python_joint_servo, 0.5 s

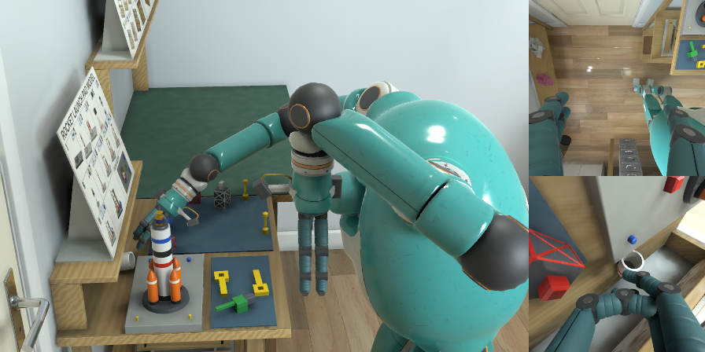R joints 55 59 -53 96 52 -31 -21, 621 -178 51, 66 44 -61, 1 81 59, 0, tips 0 27 103, 12 15 147, -12 -1 138. L joints 129 117 -78 124 -56 113 -50, 259 391 369, 0 0 -100, 0 -100 0, 126, tips 0 75 145, 12 -74 147, -12 -74 147. Torso joints 462. Base. Camera 338 1277 941, -1 -90 -44, -100 1 0
right.servo_j([0.961, 1.031, -0.919, 1.671, 0.912, -0.546, -0.368])
right.gripper.move(0.000)
right.move_thumb(0.000, 0.027, 0.103)
right.move_index(0.012, 0.015, 0.147)
right.move_middle(-0.012, -0.001, 0.138)
left.servo_j([2.253, 2.048, -1.368, 2.168, -0.973, 1.972, -0.865])
left.gripper.move(0.126)
left.move_thumb(0.000, 0.075, 0.145)
left.move_index(0.012, -0.074, 0.147)
left.move_middle(-0.012, -0.074, 0.147)
torso.move(0.462)
base.move(0.000, 0.000, 0.000)

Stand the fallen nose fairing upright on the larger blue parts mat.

right.servo_j([1.095, 0.895, -0.969, 1.780, 0.589, -1.064, -0.207])
right.move_thumb(0.000, 0.028, 0.106)
right.move_index(0.012, 0.014, 0.147)
right.move_middle(-0.012, -0.006, 0.136)
